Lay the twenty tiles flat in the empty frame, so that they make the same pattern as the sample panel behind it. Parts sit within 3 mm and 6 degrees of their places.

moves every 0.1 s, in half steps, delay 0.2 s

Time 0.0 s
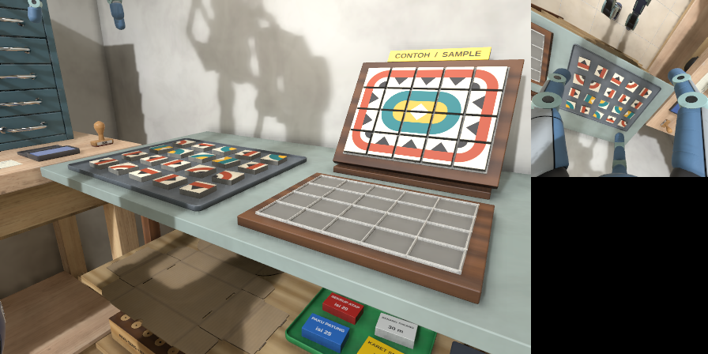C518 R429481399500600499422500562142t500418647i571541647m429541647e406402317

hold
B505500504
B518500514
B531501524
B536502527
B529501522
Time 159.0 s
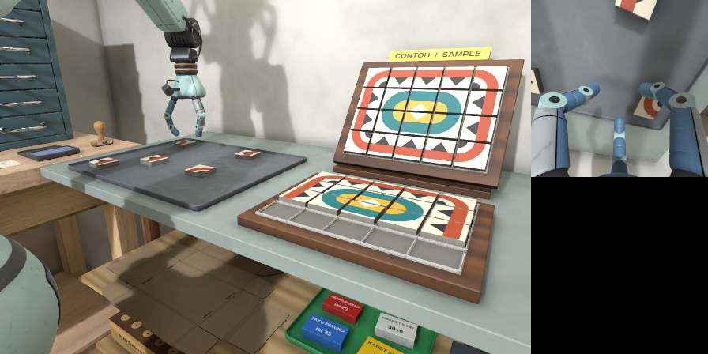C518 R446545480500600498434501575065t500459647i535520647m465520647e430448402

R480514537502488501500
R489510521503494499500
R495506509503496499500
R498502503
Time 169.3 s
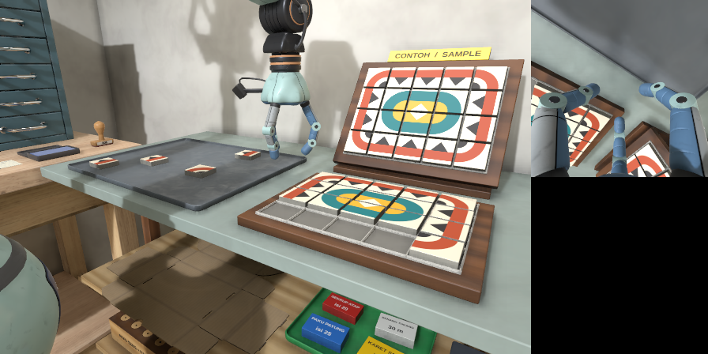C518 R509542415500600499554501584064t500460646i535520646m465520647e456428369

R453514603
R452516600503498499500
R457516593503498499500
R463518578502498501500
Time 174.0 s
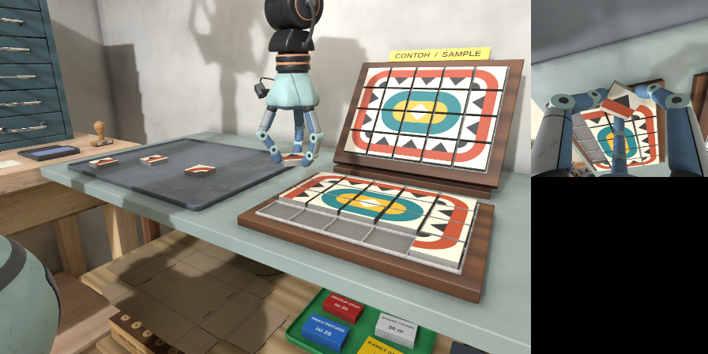C518 R513542397500600500598500519047t500473645i530516646m470516646e457423360

R537502403499538502500
R537504403500538500500
R537506403498538499500t500513495i469490487m531491486
R538508401498540499500
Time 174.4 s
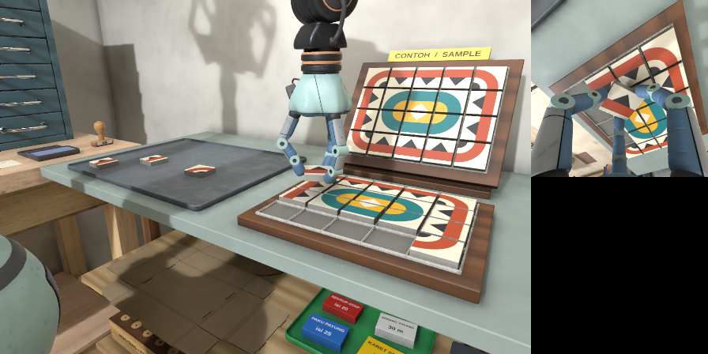C518 R523542373499600501599501486047t500473645i530516646m470516646e461422351

R537510405498538499500
R536512412498536499500
R530512425498530499500
R522512441500522500500
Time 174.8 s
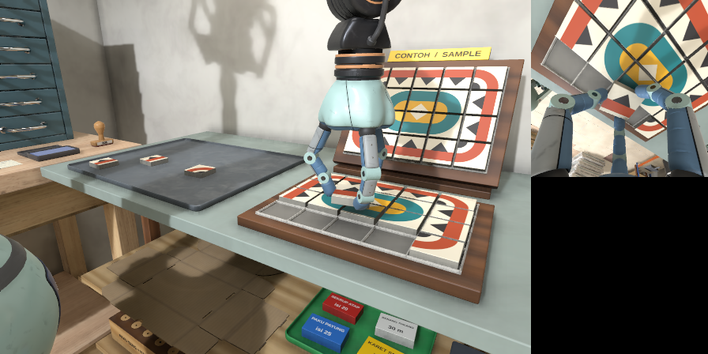C518 R531544353500600501591500458047t500473645i530517646m471517646e466423343

R514508462500514500500t500512495i469491486
R508506479498508499500
R504504490498504499500
hold
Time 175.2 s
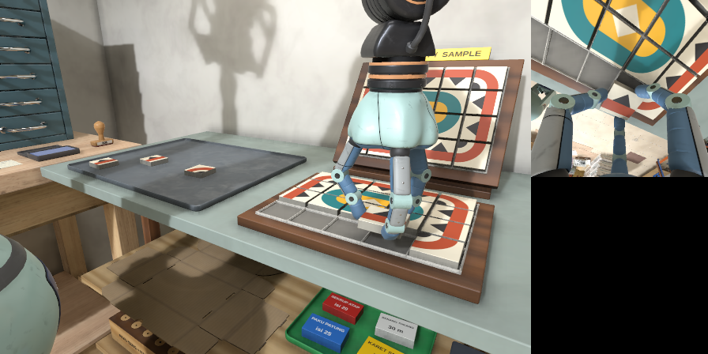C518 R537546339500600501582501443047t500473645i530517646m471517646e471426337

Rt500511496m532491486
hold
hold
R497506501
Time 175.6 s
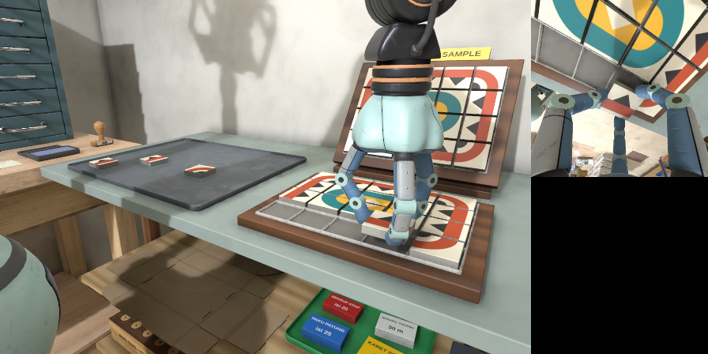C518 R537547338500600500581500441048t500473645i530517646m471517646e472426337

R497514501500502500500
R500518500
R500516500t500507497i477490491m525493490
R500512500t500503499i491498498m509498498
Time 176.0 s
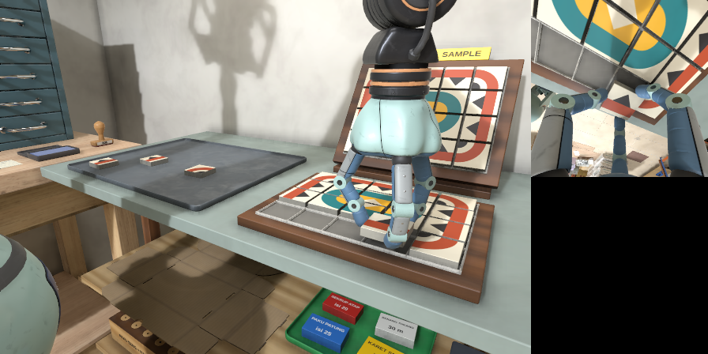C518 R537548338500600500581500441048t500473645i530517646m471517646e472427337

R500508500t500499500i501501500m499500500
Rt500497500i502502500m497501500
R500498500502500501500t500495500i503503500m496502500
R497490501510500499500t500491501i504503500m496503500
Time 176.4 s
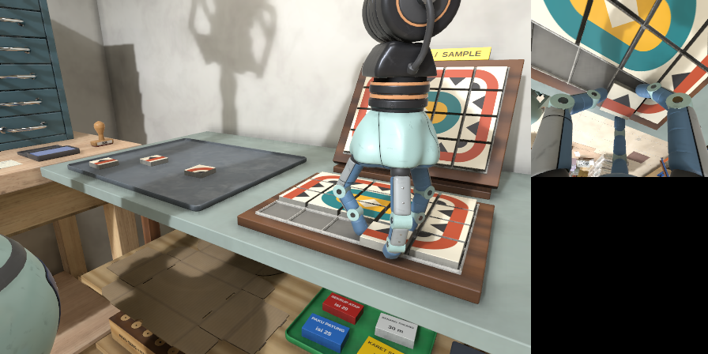C518 R537551338500600500580500441050t500472645i532517646m470518646e474428337

R493482503518500497500t500492501m497502500
R489486510515500498500i499500500m499500500
R489494514
R496500518i498499500
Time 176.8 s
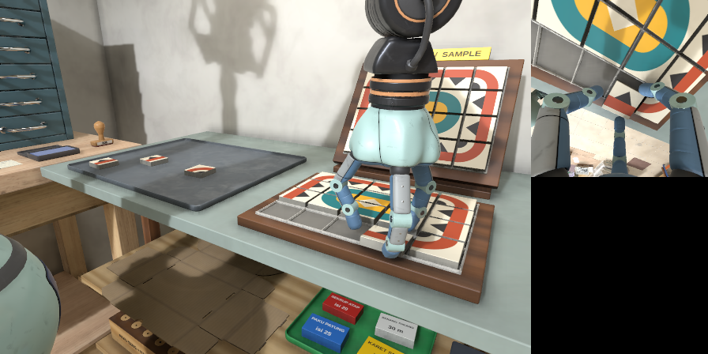C518 R536549339501600507580503441062t500464646i536520646m466520646e472427335

R506500518m501500500
R509500515
R509500512
R506502509t500499500
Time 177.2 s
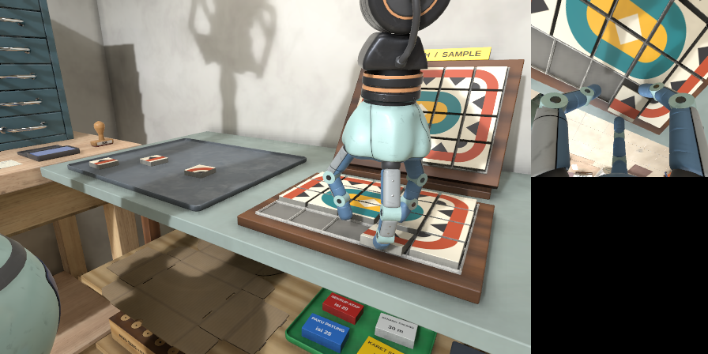C518 R535548342501600510580505441062t500462646i534520646m465520646e471426336

R503500507t500499501
R502492504
R502484501
hold
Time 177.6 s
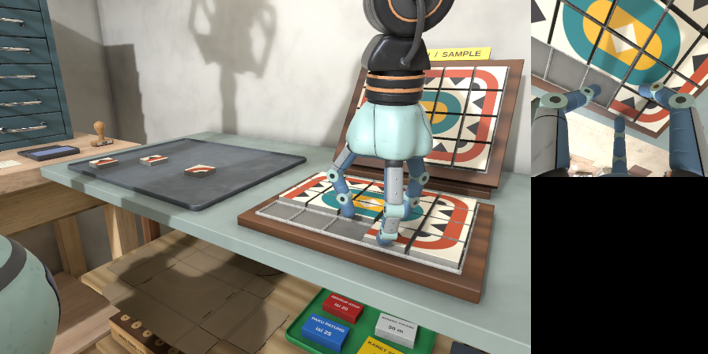C518 R537549344501600510580505441062t500461646i534520646m466520646e472427337

R500496500
hold
hold
R497492505500498500500t500499500i501501500m499501500
R491484511500496500500
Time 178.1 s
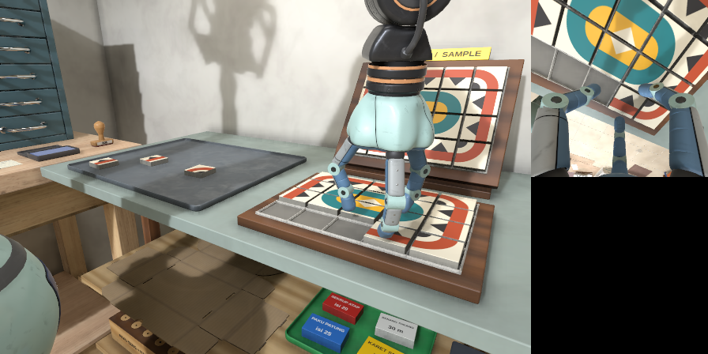C518 R537546345501600510580505441062t500461647i534520646m466520646e471426337

R474482526498490499500
R458484542498482499500t500499500m499500500
R440488559498476499500
R427492573498470499500
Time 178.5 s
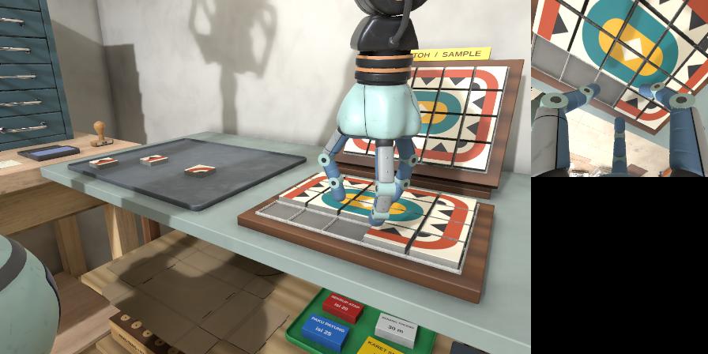C518 R533543349501600509584504445064t500460647i535520646m465520646e468424338

R421496578497468498500
R420500580497468498500
R423500579498468499500
R423500579500468500500
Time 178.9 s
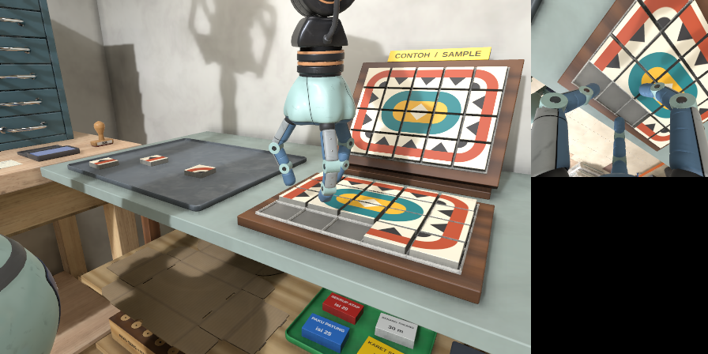C518 R517542364501600507594501465065t500460647i535520646m465520646e458418344

R421500578500468500500
R420500580498468499500
R420500580498468499500
R422500581498468499500
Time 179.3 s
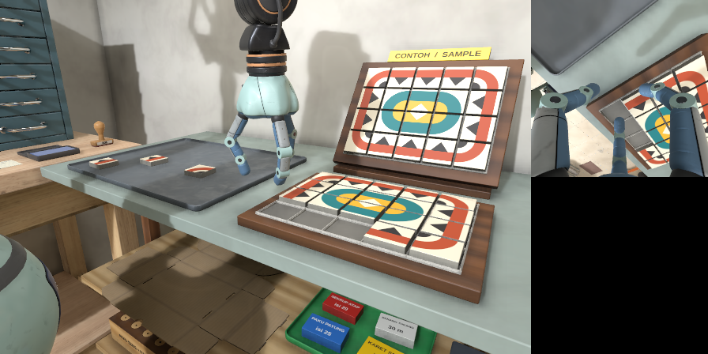C518 R500542380501600506599500489065t500460647i535520646m465520646e449414350

R423500579500468500500
R420500580500468500500
R421500578499468502500
R423500579497468501500
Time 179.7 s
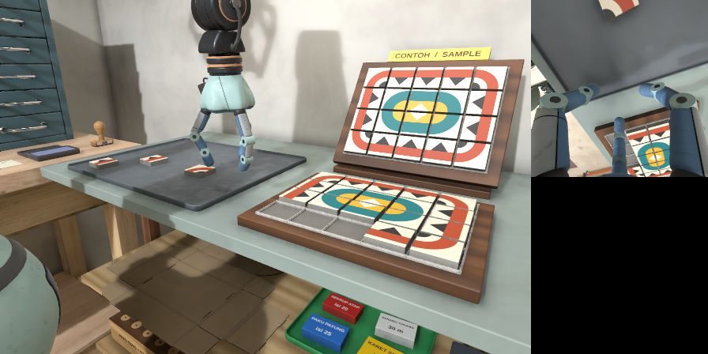C518 R482542397501600504599498513065t500460647i535520646m465520646e441413356

R423500579497468501500
R422500581500468500500
R420502580500468500500
R420506580499468502500
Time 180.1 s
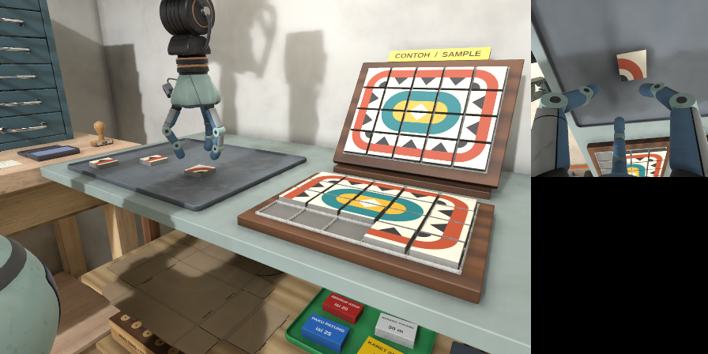C518 R465542414501600502593498536065t500460647i535520646m465520646e435414362

R421510578499468502500
R423514579499468502500
R424516578499468502500
R428518571499470502500
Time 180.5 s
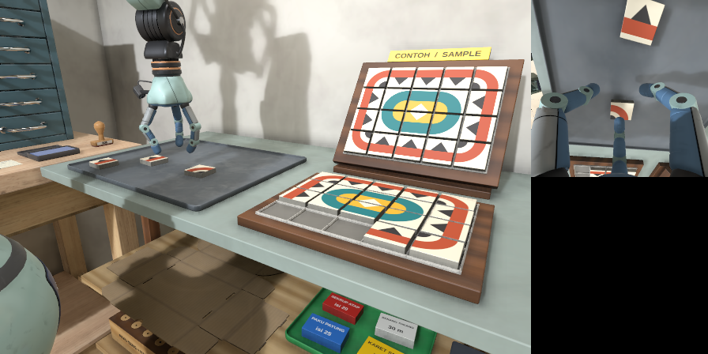C518 R447544431501600501582499558065t500460647i535520646m465520646e430417371

R439518561500474500500
R454516547500480500500
R469514531502488501500
R482510517502494501500
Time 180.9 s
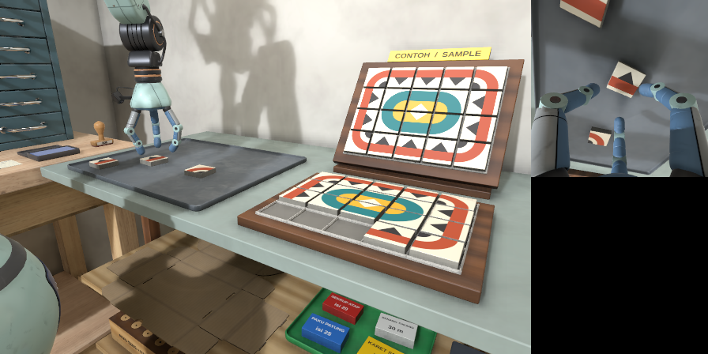C518 R434547444500600500569500572065t500460647i535520646m465520646e424423382

R492504509
R498502503
hold
hold
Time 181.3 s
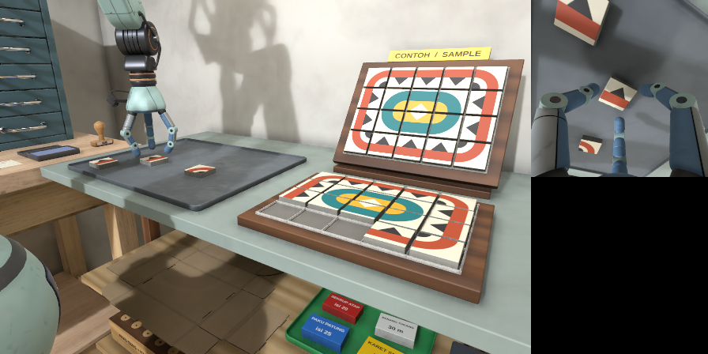C518 R429549448500600500564500576065t500460647i535520646m465520646e422426386

hold
R502510497
R504520493
R503524495
R501522498t500507500i495497500m505497500
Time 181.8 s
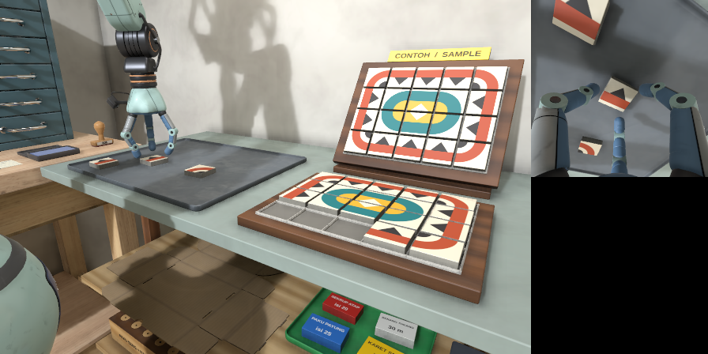C518 R429550448500600500565500576065t500460647i535520646m465520646e423426386

R501518498500498500500t500513500i490494500m510494500
R501514498t500513500i490494500m510494500
Rt500509500i499500500m501500500
Rt500506497i489495496m511495496
